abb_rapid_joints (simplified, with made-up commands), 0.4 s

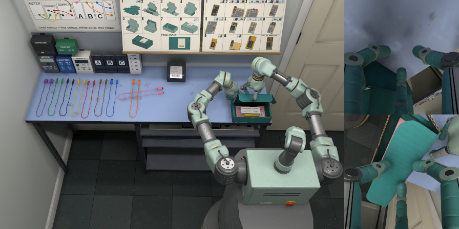R joints 94 4 -71 68 137 -138 119, 558 15 990, 2 0 -100, 100 -5 2, 40, tips 0 -28 147, 24 14 146, -24 14 146. L joints 82 23 -84 63 -107 73 17, 676 72 842, 22 -43 -87, 97 6 22, 40, tips 0 28 147, 25 -14 146, -24 -14 147. Torso joints 284. Base. Camera -571 433 2421, 57 1 -82, 1 -100 -1
T_ROB_R: MoveAbsJ [93.5,3.6,-71.3,68.2,137.4,-138.4,119.4], v10, fine, tool0;
T_ROB_R: g_MoveTo 39.9;
T_ROB_R: Set_thumb [0.0,-28.4,147.0];
T_ROB_R: Set_index [24.0,13.7,146.3];
T_ROB_R: Set_middle [-24.1,13.8,146.3];
T_ROB_L: MoveAbsJ [81.6,22.6,-83.9,63.0,-106.7,73.2,17.4], v10, fine, tool0;
T_ROB_L: g_MoveTo 40.4;
T_ROB_L: Set_thumb [0.0,28.2,147.0];
T_ROB_L: Set_index [24.5,-14.0,146.3];
T_ROB_L: Set_middle [-24.3,-14.1,146.7];
Set_torso [284.4];
Set_base [0.0,0.0,0.0];

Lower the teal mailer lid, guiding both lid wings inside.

T_ROB_R: MoveAbsJ [96.0,3.6,-72.0,66.9,140.0,-139.0,119.3], v30, fine, tool0;
T_ROB_R: g_MoveTo 40.0;
T_ROB_R: Set_thumb [0.0,-28.8,147.3];
T_ROB_R: Set_index [23.5,13.1,146.0];
T_ROB_R: Set_middle [-23.8,13.8,146.3];
T_ROB_L: MoveAbsJ [82.7,24.6,-83.6,62.4,-105.4,74.7,14.5], v20, fine, tool0;
T_ROB_L: Set_thumb [0.0,28.3,147.0];
T_ROB_L: Set_index [24.6,-14.0,146.3];
T_ROB_L: Set_middle [-24.5,-14.2,146.8];
Set_base [-0.1,0.0,0.0];
